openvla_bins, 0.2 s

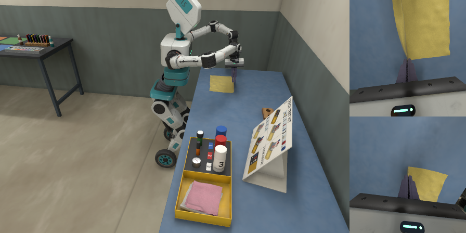R 442 -271 1774, 13 79 61, -98 0 20, 2. L 484 -415 1980, 10 87 49, -98 0 21, 2. Base. Camera 888, -1 -82 -57

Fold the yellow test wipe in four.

113 119 126 125 132 123 11 113 121 125 130 131 123 9 128 128 128
